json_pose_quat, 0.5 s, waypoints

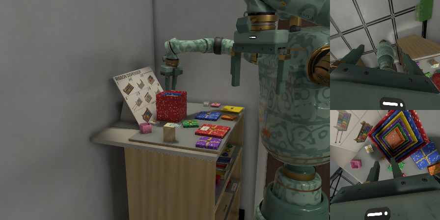R 468 -438 197, 7 -12 -99, -85 -53 0, 32. L 379 379 368, 1 0 -100, 50 -86 0, 110. Base. Camera 664 1003 502, -11 -95 -28, -99 12 -3
{"right": {"position": [0.468, -0.438, 0.197], "rotation": [0.035, 0.873, -0.482, 0.060], "gripper": 0.032}, "left": {"position": [0.379, 0.379, 0.368], "rotation": [0.001, -0.965, -0.260, -0.003], "gripper": 0.110}, "base": [0.000, 0.000, 0.000]}

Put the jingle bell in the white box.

{"right": {"position": [0.475, -0.396, 0.174], "rotation": [0.060, 0.801, -0.590, 0.083]}}
